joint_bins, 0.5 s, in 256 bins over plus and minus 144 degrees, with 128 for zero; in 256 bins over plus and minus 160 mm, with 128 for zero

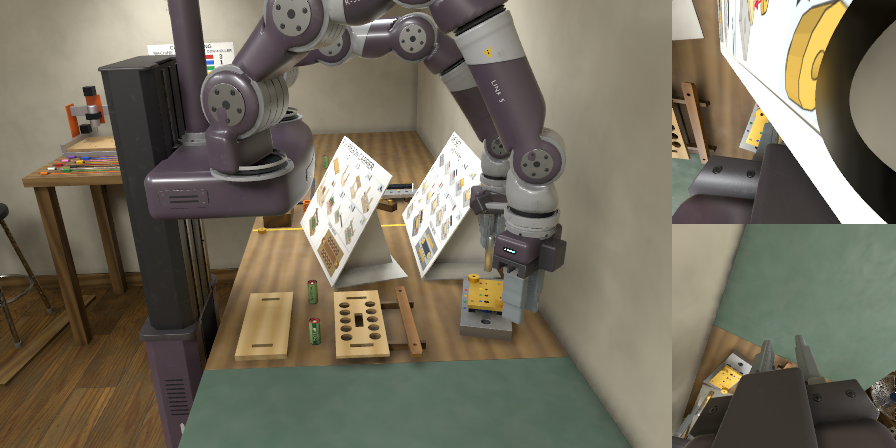R joints 22 43 18 92 1 27 26, 452 -347 1076, 1 1 -100, -75 -66 -1, 32. L joints -15 69 8 70 -1 34 105, 535 63 991, -1 1 -100, 100 -2 -1, 17. Torso joints 938. Base. Camera 188 -994 1488, 0 92 -39, 100 -2 -3

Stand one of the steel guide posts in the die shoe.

128 128 128 128 128 128 128 87 128 130 128 126 128 127 128 23 128 128 128 128
